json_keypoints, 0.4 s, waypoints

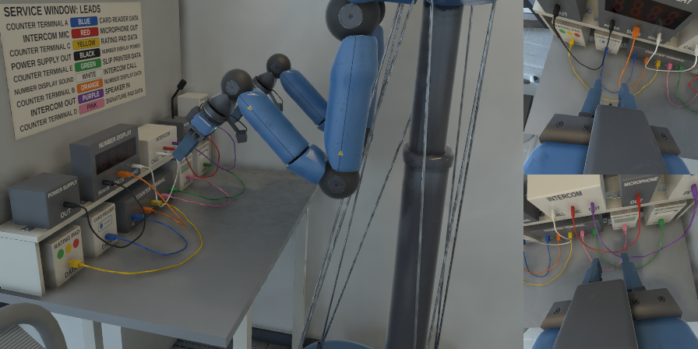R 471 -211 280, 64 0 -77, 0 -100 0, 37. L 475 218 285, 63 0 -77, 0 -100 0, 33. Base. Camera -14 1393 655, 22 -92 -32, -97 -24 1
{"right": {"points": [394.0, -211.5, 371.7, 470.7, -182.4, 279.6, 470.9, -239.6, 279.4]}, "left": {"points": [399.1, 217.7, 377.7, 475.2, 191.4, 284.9, 475.2, 244.2, 285.0]}, "base": [0.0, 0.0, 0.000]}

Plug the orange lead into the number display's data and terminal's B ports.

{"right": {"points": [394.2, -219.6, 376.8, 471.5, -173.9, 285.1, 471.7, -265.4, 285.3]}, "left": {"points": [394.4, 219.6, 378.6, 471.7, 174.7, 286.7, 471.8, 264.8, 286.9]}, "base": [0.1, 0.0, 0.000]}
